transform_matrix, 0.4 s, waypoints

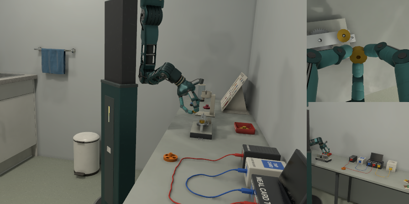R 133 -338 144, 10 -54 -84, -99 -11 -5, 20, tips 0 -18 151, 17 10 151, -16 9 151. Base. Camera -788 -1301 453, 56 80 -21, 83 -56 4
matrix: 0.067 -0.993 0.102 0.133 -0.836 -0.112 -0.537 -0.338 0.544 -0.049 -0.838 0.144; gripper: 0.020; thumb: 0.000 -0.018 0.151; index: 0.017 0.010 0.151; middle: -0.016 0.009 0.151
base: 0.000 0.000 0.000

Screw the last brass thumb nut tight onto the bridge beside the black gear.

matrix: 0.319 -0.944 0.086 0.245 -0.907 -0.331 -0.262 -0.278 0.275 0.006 -0.961 0.136; gripper: 0.006; thumb: 0.000 -0.008 0.146; index: 0.002 0.001 0.143; middle: -0.002 0.001 0.144
